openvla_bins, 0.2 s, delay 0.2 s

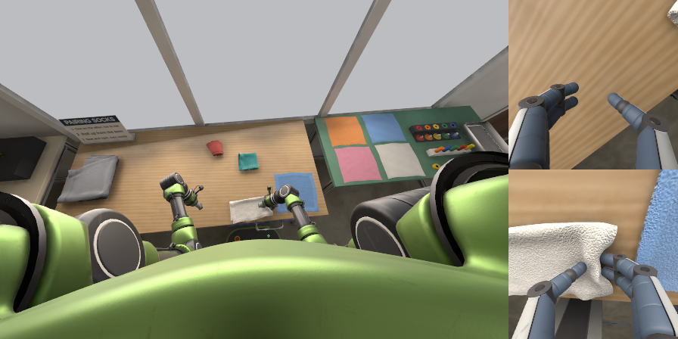R 76 215 1002, -9 42 90, 98 -11 15, 19, tips 0 -18 145, 12 18 147, -12 18 147. L -321 174 952, -1 28 96, 64 74 -21, 42, tips 0 30 145, 12 -29 147, -12 -30 147. Base. Head -5 66. Camera 1821, 0 -41 -91

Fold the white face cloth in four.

127 129 129 128 128 128 0 128 130 129 128 125 128 128 126 128 128 128 128 128 128 128 85 128 128 128 128 128 128 128 128 128 128 128 128 128 128
